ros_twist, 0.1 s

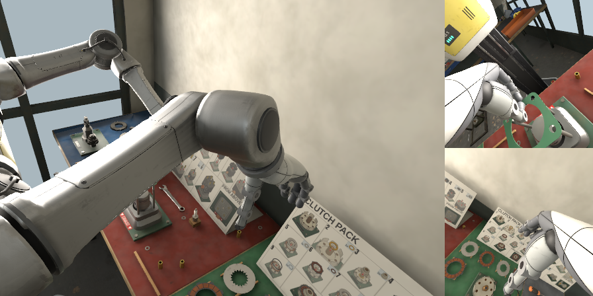R 474 -512 1374, 0 0 -100, 100 0 0, 104, tips 9 -10 133, 25 112 135, 7 113 135, -11 113 131. L 423 17 1039, -4 -4 -100, 99 -12 -4, 0, tips 18 -42 123, 20 -60 124, 7 -49 67, -11 -47 60. Base. Camera 155 -748 1757, 53 62 -58, 80 -59 11

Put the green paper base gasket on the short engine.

right_twist: {linear: {x: 0.002, y: -0.004, z: -0.002}, angular: {x: 0.00, y: 0.00, z: 0.00}}
right_gripper: {position: 0.104}
right_thumb: {thumb_x: 0.000, thumb_y: 0.000, thumb_z: 0.000}
right_index: {index_x: 0.000, index_y: 0.000, index_z: 0.000}
right_middle: {middle_x: 0.000, middle_y: 0.000, middle_z: 0.000}
right_ring: {ring_x: 0.000, ring_y: 0.000, ring_z: 0.000}
left_twist: {linear: {x: 0.002, y: -0.002, z: -0.014}, angular: {x: -0.04, y: -0.03, z: 0.00}}
left_gripper: {position: 0.000}
left_thumb: {thumb_x: 0.000, thumb_y: 0.000, thumb_z: 0.000}
left_index: {index_x: 0.000, index_y: 0.000, index_z: 0.000}
left_middle: {middle_x: 0.000, middle_y: 0.000, middle_z: 0.000}
left_ring: {ring_x: 0.000, ring_y: 0.000, ring_z: 0.000}
cmd_vel: {linear: {x: 0.000, y: 0.000}, angular: {z: 0.00}}
